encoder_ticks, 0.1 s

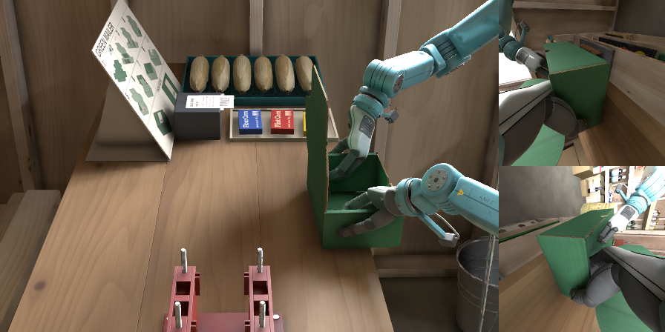R joints 35 35 -52 109 39 -50 -54, 493 -93 49, 67 -6 -74, -4 99 -11, 24, tips 15 28 123, 21 62 124, 4 71 124. L joints 42 46 -73 112 7 -34 -17, 485 116 38, 78 10 -62, -7 100 6, 4, tips 11 -36 123, 19 -55 124, 5 -57 122. Torso joints 353. Base. Camera 668 1201 772, -1 -88 -48, -100 0 0
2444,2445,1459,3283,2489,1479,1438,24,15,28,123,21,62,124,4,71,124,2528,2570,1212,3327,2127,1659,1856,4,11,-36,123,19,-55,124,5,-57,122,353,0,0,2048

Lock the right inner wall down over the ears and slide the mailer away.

2430,2448,1458,3281,2460,1510,1429,7,17,40,120,21,58,123,4,70,123,2523,2566,1210,3314,2120,1670,1854,0,16,-57,115,20,-40,118,4,-54,122,353,0,0,2048
